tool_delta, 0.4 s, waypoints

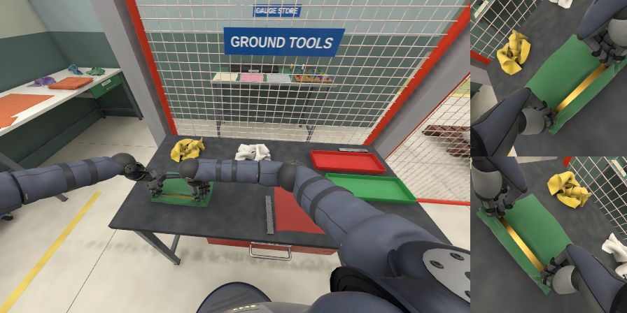R -159 595 347, 5 94 -34, -13 34 93, 0, tips 15 40 124, 23 51 126, 2 47 125, -12 47 122, -28 49 110. L -338 595 369, -9 94 -32, -26 -34 -90, 0, tips 16 -43 125, 23 -54 127, 7 -50 126, -12 -46 122, -27 -49 109. Base. Head -15 45. Camera 1482, 0 71 71, 100 0 0

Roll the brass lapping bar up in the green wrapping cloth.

R499502499500500500500t502520490i498491495m501500498r500503499l498507501 L499498500502499500500t501480490i498510496m497502496r499492500l499494501 B500500500 E500500
